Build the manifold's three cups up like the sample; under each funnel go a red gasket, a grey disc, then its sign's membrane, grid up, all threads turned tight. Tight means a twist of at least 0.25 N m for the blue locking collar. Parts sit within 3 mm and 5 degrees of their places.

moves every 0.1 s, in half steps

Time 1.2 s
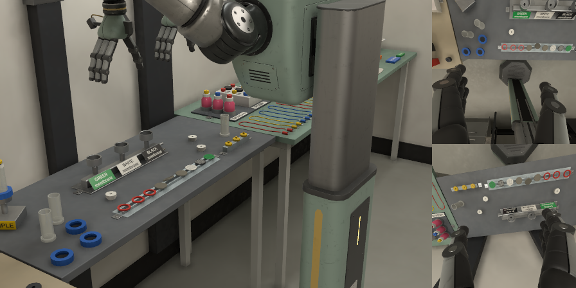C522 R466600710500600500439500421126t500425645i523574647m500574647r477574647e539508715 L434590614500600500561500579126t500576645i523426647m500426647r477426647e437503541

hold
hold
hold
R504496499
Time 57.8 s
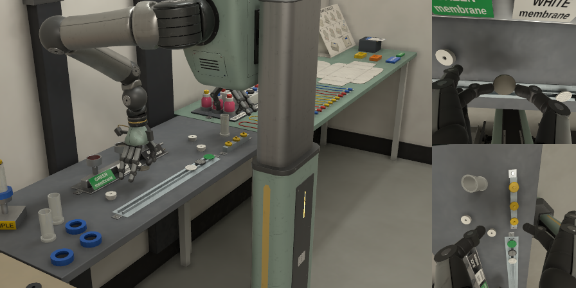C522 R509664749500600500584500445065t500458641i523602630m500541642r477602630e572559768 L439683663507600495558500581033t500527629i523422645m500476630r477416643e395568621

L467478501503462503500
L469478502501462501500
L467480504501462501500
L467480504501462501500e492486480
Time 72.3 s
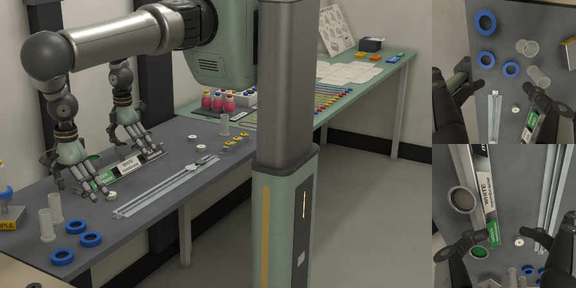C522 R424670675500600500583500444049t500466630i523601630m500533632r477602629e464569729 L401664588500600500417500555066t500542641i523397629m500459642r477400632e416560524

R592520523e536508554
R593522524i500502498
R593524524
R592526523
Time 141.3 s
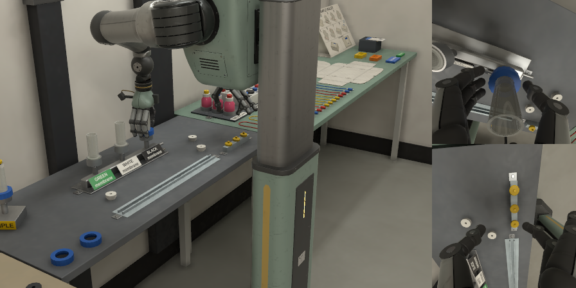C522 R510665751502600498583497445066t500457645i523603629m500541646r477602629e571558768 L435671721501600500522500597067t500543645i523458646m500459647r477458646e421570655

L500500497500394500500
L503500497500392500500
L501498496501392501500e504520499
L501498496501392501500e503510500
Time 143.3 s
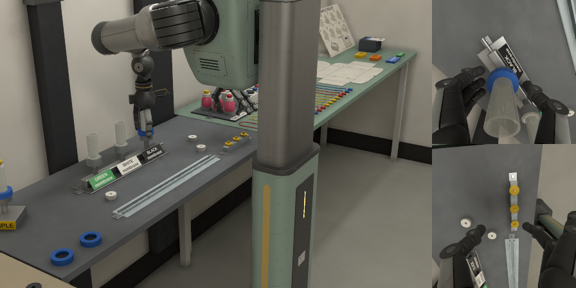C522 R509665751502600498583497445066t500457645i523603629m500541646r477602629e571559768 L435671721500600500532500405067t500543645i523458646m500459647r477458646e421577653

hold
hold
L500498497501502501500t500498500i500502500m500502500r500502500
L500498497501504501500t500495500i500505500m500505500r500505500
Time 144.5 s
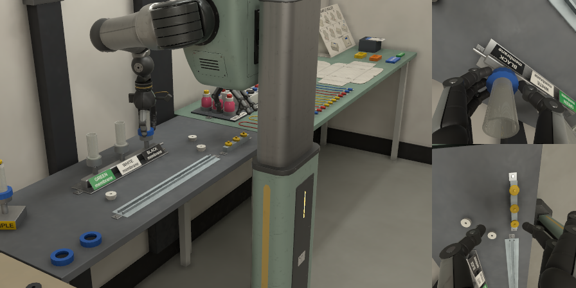C522 R509665751502600498583497445066t500457645i523603629m500541646r477602629e571559768 L435671721500600500486500401052t500533644i523471646m500463647r477470646e421575654

L500498500499600499500t500479495m500519497r500510499
L500498500500602500500
L501496499500602500500i500507499r500508498
L501496499499604501500t500478494r500507498
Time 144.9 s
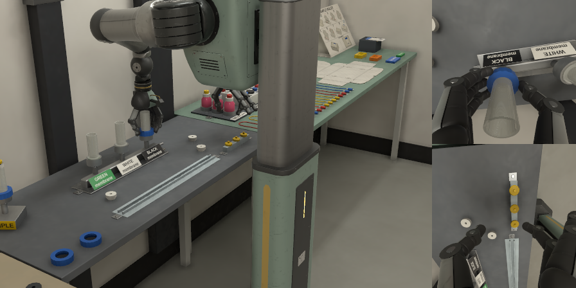C522 R509665751502600498583497445066t500457645i523603629m500541646r477602629e571559768 L435671721500600500420500439052t500533645i523472646m500464647r477472646e421569655

L501498499499604501500
L501496499500602500500e511468512
L501496499500602500500
L503496497500602500500e507490507
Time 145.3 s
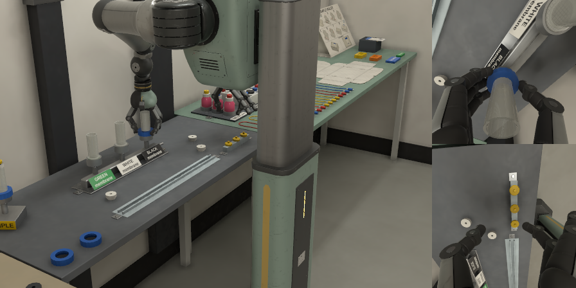C522 R509665751502600498583497445066t500457645i523603629m500541646r477602629e571559768 L435671721500600500400500503052t500533645i523472646m500464647r477472646e423562658

L503496497500604500500e503502503
L503496497500604500500e503504503
L503496497499604501500e507504502
L503496497499602501500e507506502
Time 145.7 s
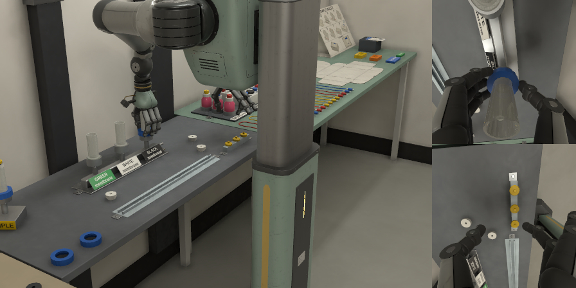C522 R509665751502600498583497445066t500457645i523603629m500541646r477602629e571559768 L435671722500600500439500579052t500533645i523472646m500464647r477472646e423562658

L503496494500602500500e501506504
L503496494500602500500e501502501
L503496494500602500500e503502503
L503496494500602500500e503504503
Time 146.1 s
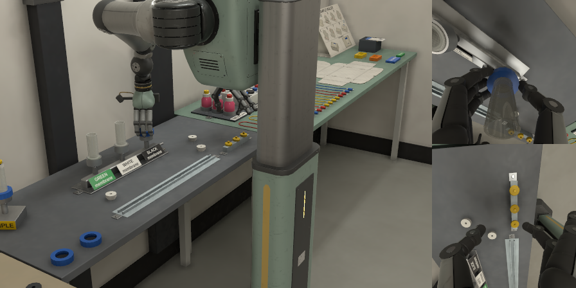C522 R509665751502600498583497445066t500457645i523603629m500541646r477602629e571559768 L435671722501600500513500599052t500533645i523472646m500464647r477472646e423562658

L503496494501602501500e501500504
L502496493500602503500e503500503
L500496494499602501500e504506501
L500496494499602501500e503504500
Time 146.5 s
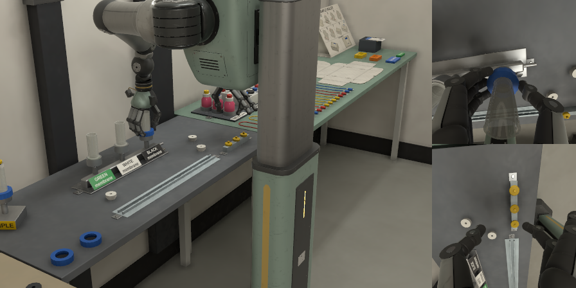C522 R510665751502600498583497445066t500457645i523603629m500541646r477602629e571559768 L435671722500600500579500561052t500533645i523472646m500464647r477472646e423562658

L500496494500602500500
L500496494500600500500e508482511
L499496496499584501500
L499496496500564500500
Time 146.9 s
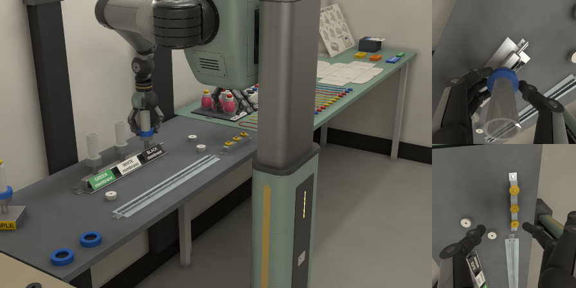C522 R509665751502600498583498445066t500457645i523603629m500541646r477602629e571558768 L436672721500600500600500497052t500533645i523472646m500464647r477472646e424559659

L499496496500536500500
hold
L499496496501502501500
hold
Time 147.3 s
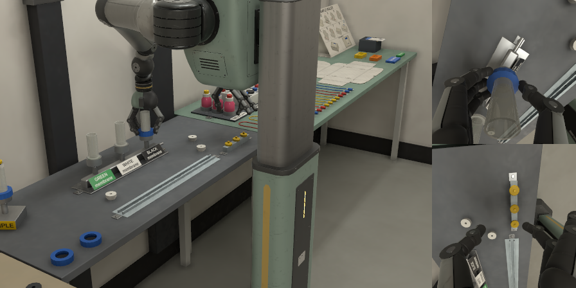C522 R510665751502600498583497445066t500457645i523603629m500541646r477602629e571558768 L436672721500600500599500487052t500533645i523472646m500464647r477472646e425558659

hold
L497496497500498500500t500483496i500505499m500514498r500505499
L497496497500496500500t500494499i500502500m500505500r500502500
Lt500501500i500499500m500499500r500499500
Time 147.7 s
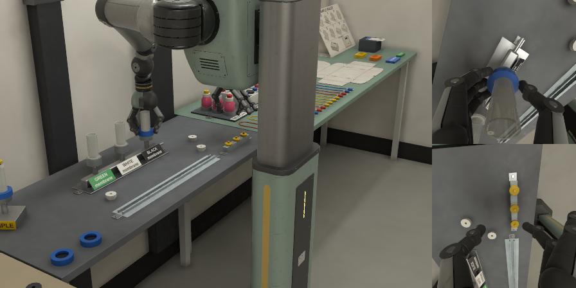C522 R510665751502600498583497445066t500457645i523603629m500541646r477602629e571558768 L435672721500600500599500488053t500534645i523472646m500464647r477472646e425558659

hold
Li500499500m500499500r500499500
Lt500500499i500499500m500499500r500499500
Lt500502500i500497500m500497500r500497500
L500498497500496500500t500505500i500491500m500493500r500491500
L500498497500478500500t500507500i500489500r500489500
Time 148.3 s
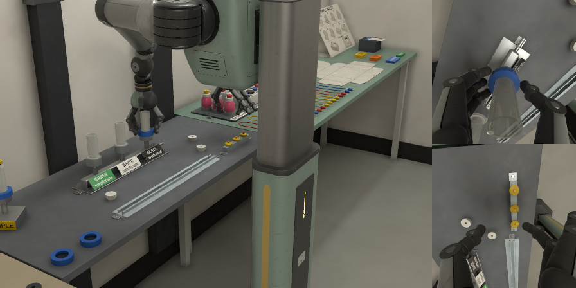C522 R509665751502600498583497445066t500457645i523603629m500541646r477602629e570558768 L435671721500600500599500489060t500538645i523468646m500460647r477468646e425558659

L501498496500454500500t500507500m500496500
L503500497501426499500t500503500m500500499
L501500496501406499500
L501500496500398500500t500499500m500502499
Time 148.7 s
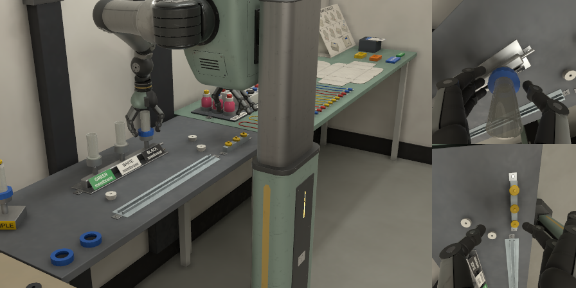C522 R509665751502600498583497445066t500457645i523603629m500541646r477602629e571558768 L435671721501600500592499540068t500544645i523460646m500458646r477460646e422562657

L501498496500396500500m500501500
L503498497500396500500
L501498499500398500500
L501498496500398500500
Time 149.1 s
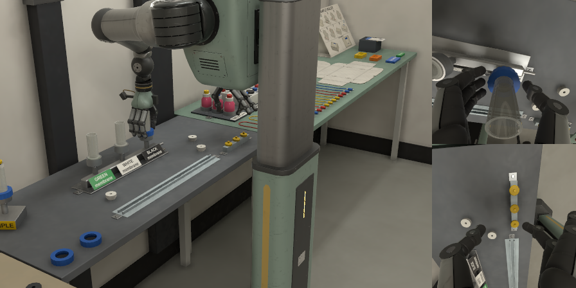C522 R509665751502600498583497445066t500457645i523603629m500541646r477602629e571558768 L435671721500600500536500593067t500543645i523460646m500459646r477460646e422569656

L501498496501394501500
L500500497501394501500
L500500497501398499500
L503498497501398499500
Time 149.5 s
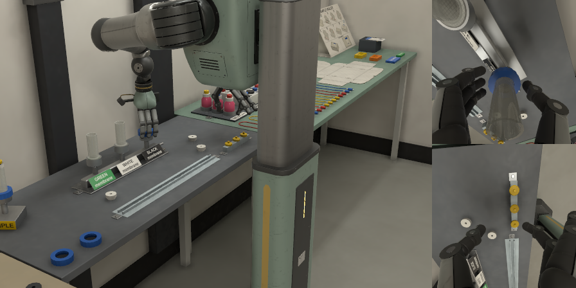C522 R509665751502600498583497445066t500457645i523603629m500541646r477602629e571558768 L435672721500600500467500594067t500543645i523460646m500459646r477460646e421576654

L503498497500396500500e507510502
L500498497500396500500e506496506
L500498497501398501500
L501498496501396501500e503498503
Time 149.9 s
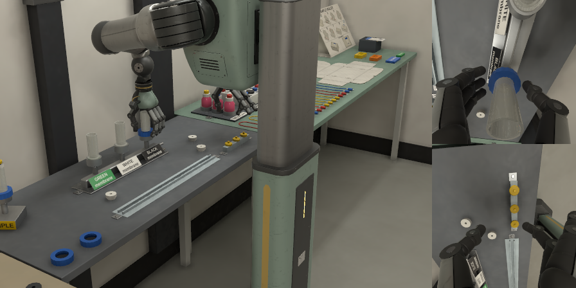C522 R510665751502600498583497445066t500457645i523603629m500541646r477602629e571559768 L435671721500600500406500534067t500543645i523460646m500459646r477460646e421577653

L500498497501396499500
L500496497501398499500e504498504
L500498494500396500500e506494506
L500498497500396500500e506500503
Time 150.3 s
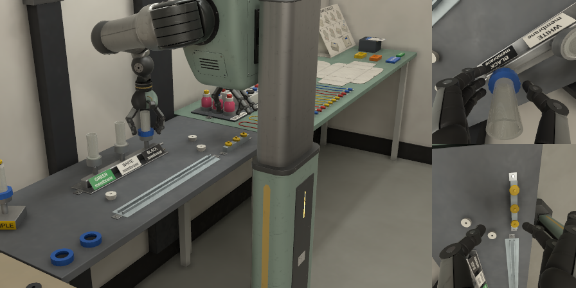C522 R509665751502600498583498445066t500457645i523603629m500541646r477602629e571558768 L435671721500600500410500456067t500543645i523460646m500459646r477460646e421576654

L500498497501398499500e503498506
L500498497500396500500
L500498497501396501500e506502503
L503500497503394500500e503496506
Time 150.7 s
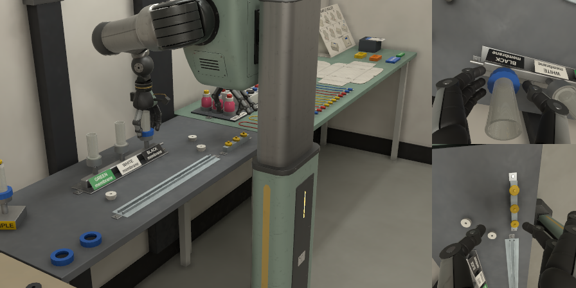C522 R509665751502600498583497445066t500457645i523603629m500541646r477602629e571558768 L435672721500600500468500405067t500543645i523460646m500459646r477460646e421577654

L501498496501400499500
L501498496501416499500e504502507
L500498497500434500500
L500496497500462500500e504494504
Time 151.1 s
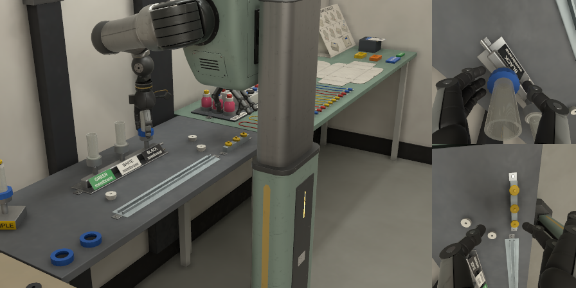C522 R509665751502600498583497445066t500457645i523603629m500541646r477602629e571559768 L435671721500600500532500405067t500543645i523460646m500459646r477460646e421577654

hold
hold
hold
L500498497500502500500t500496500i500504500m500504500r500504500
Lt500493500i500507500m500507500r500507500
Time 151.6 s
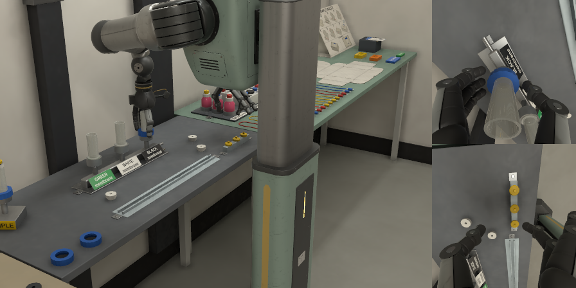C522 R509665751502600498583497445066t500457645i523603629m500541646r477602629e571559768 L435671721500600500536500407066t500543645i523460646m500459646r477460646e421576654

L501498499501502501500t500490500i500510500m500510500r500510500
Lt500488500i500510500m500511500r500511500
L501498496t500499500i500499500m500501500r500499500
L501498496500504500500t500492498i500501500m500504499r500501500
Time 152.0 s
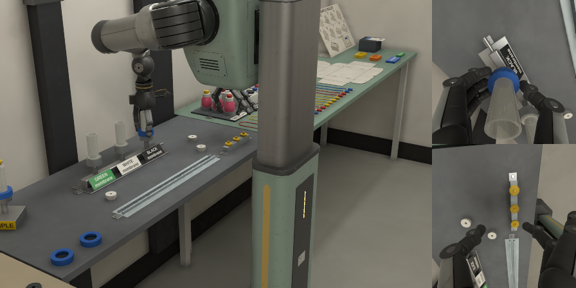C522 R509665751502600498583497445066t500457645i523603629m500541646r477602629e571559768 L435671721500600500535500406054t500536645i523470646m500464647r477470646e421576654

L500498497500526500500t500484496i500504499m500509498r500503499
L500498497500552500500t500481495i500507499m500512498r500507499
L500498497500578500500t500479494i500510498m500516497r500510498
L499496499500596500500t500478494i500509498m500518497r500510498
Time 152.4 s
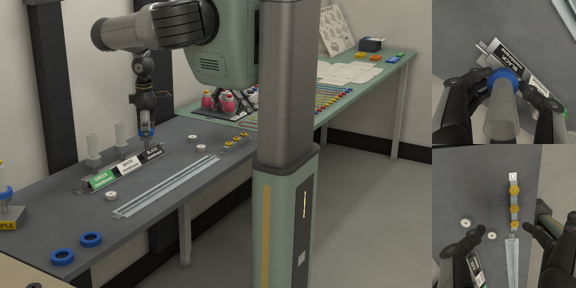C522 R509665751502600498583497445066t500457645i523603629m500541646r477602629e571559768 L435672721500600500500500400052t500533644i523472646m500463647r477471646e421574654

L500496500500604500500i500508499
L500496500500604500500i500507499m500518497e507468513
L500496500499604501500
L500496500499604501500
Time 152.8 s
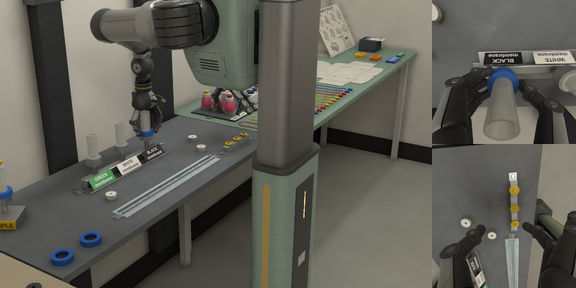C522 R509665751502600498583497445066t500457645i523603629m500541646r477602629e571559768 L435672721500600500429500429052t500534644i523473646m500464647r477472646e421568656

L501496501500606500500
L503496500500604500500
L503496500500602500500e511482509
L503496500500604500500e508492506
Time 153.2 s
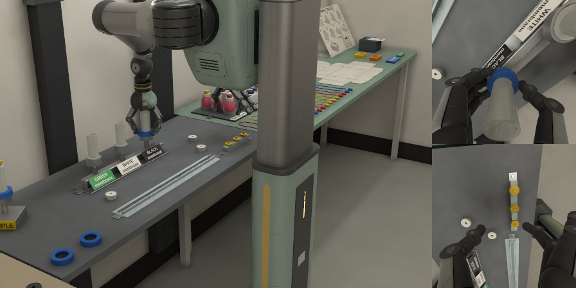C522 R509665751502600498583497445066t500457645i523603629m500541646r477602629e571559768 L435672721501600500400501500052t500534644i523473646m500464647r477472646e423563657

L504496499501606501500e504500504
Re497500500 L504496499500604503500e506502503
L504496499499604501500e510500507
L504496499500604500500e504502504
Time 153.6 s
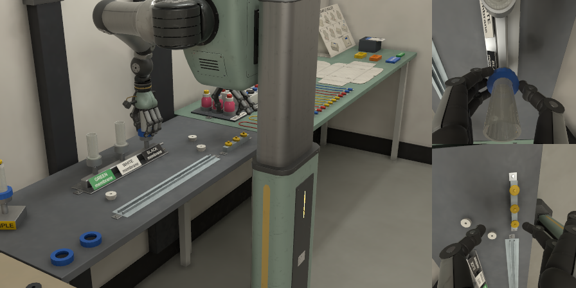C522 R509665751502600498583497445066t500457645i523603629m500541646r477602629e571558768 L435672721500600500431500572052t500534644i523473646m500464647r477472646e423562658

L504496496500602500500e501504501
L504496496500604500500e503506503
L504496496500604500500e504502504
L504496496501604501500e503500506
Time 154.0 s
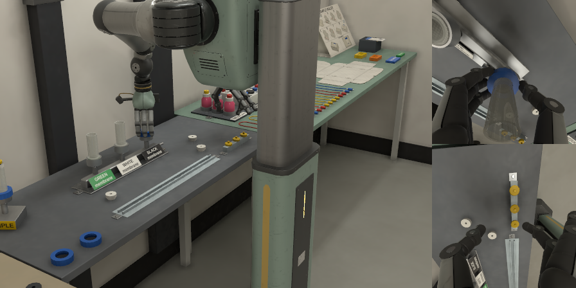C522 R509665751502600498583497445066t500457645i523603629m500541646r477602629e571558768 L435672722500600500503500600052t500534645i523473646m500464647r477472646e423563658

L503496494501602501500e500504503
L503496494500604500500e501504501
L503496494500604500500e503500506
L503496494500604500500e504496504
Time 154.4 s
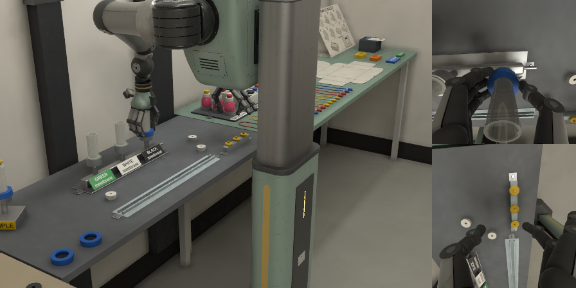C522 R509665751502600498583497445066t500457645i523603629m500541646r477602629e571558768 L435672722500600500572500569052t500534644i523473646m500464647r477472646e423562658

L500496494499606501500e506502503
L500496494499602501500
L500496494500586500500
L499496496500566500500
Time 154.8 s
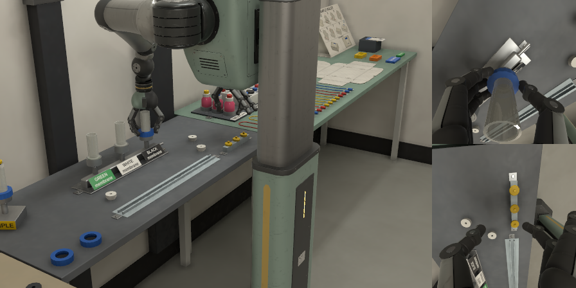C522 R509665751502600498583498445066t500457645i523603629m500541646r477602629e570558768 L435672722500600500600500502052t500534644i523473646m500464647r477472646e424560659

L499496496500536500500
L499496496500512500500
hold
hold
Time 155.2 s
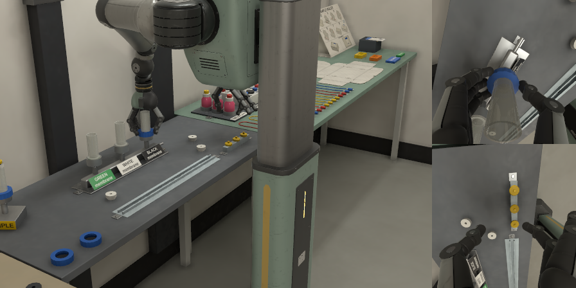C522 R509665751502600498583497445066t500457645i523603629m500541646r477602629e570558768 L435672721500600500599500485052t500534644i523473646m500464647r477472646e425559659

Lt500483496i500505499m500513498r500506499
L499496496501496501500t500494499i500502500m500504500r500502500
Lt500501500i500499500m500499500r500499500
hold
Li500499500m500499500r500499500
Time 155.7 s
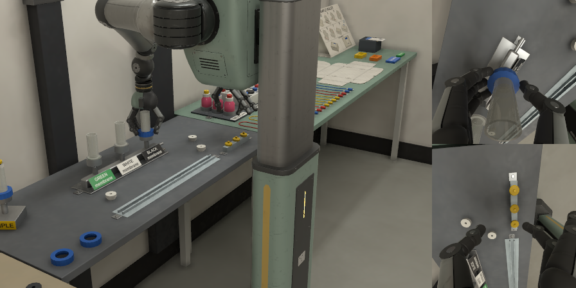C522 R509665751502600498583497445066t500457645i523603629m500541646r477602629e570558768 L435672721500600500599500487056t500537645i523472646m500463647r477471646e424559659

Lt500500499i500499500m500499500r500499500
Lt500502500i500497500m500497500r500497500
L500498497500496500500t500506500i500491500m500494500r500491500
L500498497500476500500t500508500i500488500r500490500
L501498499501454499500
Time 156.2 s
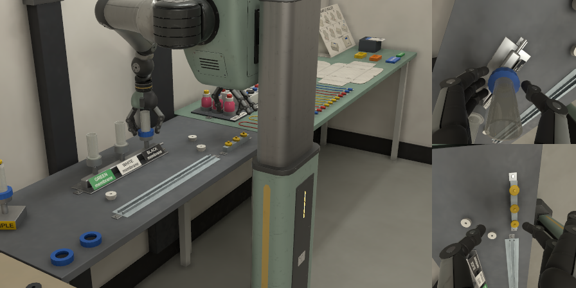C522 R509665751502600498583497445066t500457645i523603629m500541646r477602629e570558768 L435672721500600500600500499067t500542645i523463646m500458647r477463646e424559659

L500498497501426499500t500502500m500499499r500495500
L501500496500404500500m500501499
L501500496500398500500m500502500
L501500496501396499500
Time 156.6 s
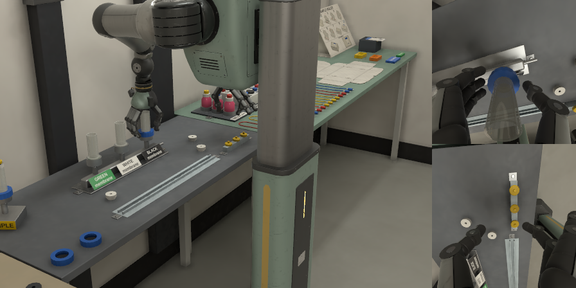C522 R509665751502600498583497445066t500457645i523603629m500541646r477602629e570558768 L435672721500600500576500565067t500543645i523460646m500458646r477460646e422565657

L501498496500396500500
L503498497500394500500
L501498499500396500500r500500501
L501500496500396500500
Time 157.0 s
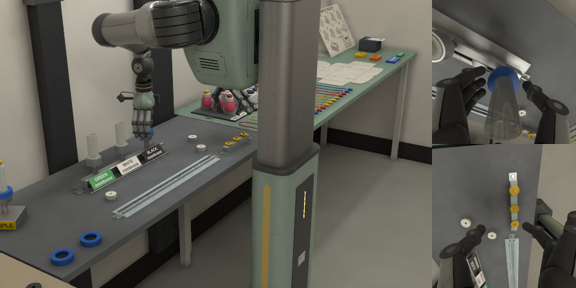C522 R509665751502600498583497445066t500457645i523603629m500541646r477602629e570558768 L435672722500600500516500599066t500543645i523460646m500459647r477459646e422572655

L501500496501394501500
L501498496501396501500
L500498497501396499500e504514501
L500498497501396499500
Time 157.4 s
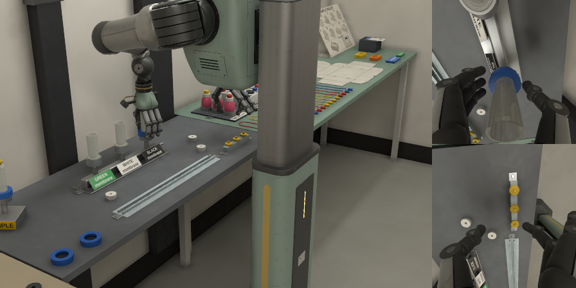C522 R509665751502600498583497445066t500457645i523603629m500541646r477602629e570558768 L435672721500600500432500574066t500543645i523460646m500459647r477459647e422577654

L500496497500396500500e504500501
L501498496500394500500e504494504
L501498499501394501500e506502503
L500498497501394501500e506500506
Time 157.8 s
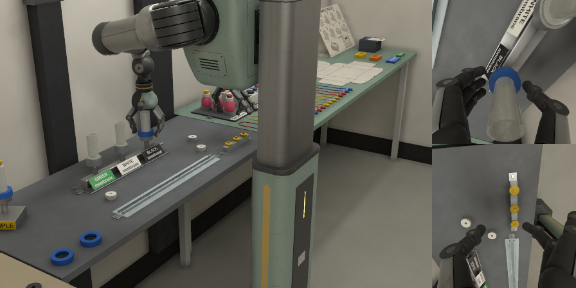C522 R510665751502600498583497445066t500457645i523603629m500541646r477602629e571558768 L435672721500600500400500503066t500543645i523460646m500459647r477459647e422577654

L501498496500396500500e506500503
L501498496501394499500e503500503
L500498497501394499500e503498503
L500498497500394500500e507502504
